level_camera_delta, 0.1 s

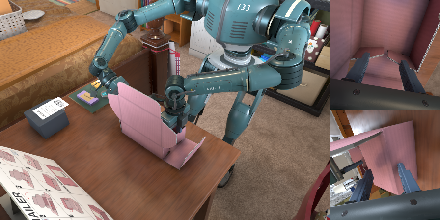R -123 639 699, 64 58 -50, -44 81 38, 48. L 31 648 568, -1 100 0, 65 1 76, 58. Base. Camera 724, 0 68 73, 100 0 0

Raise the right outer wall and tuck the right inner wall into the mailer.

R505506492521502531499 L505523501501499498502 B500500500
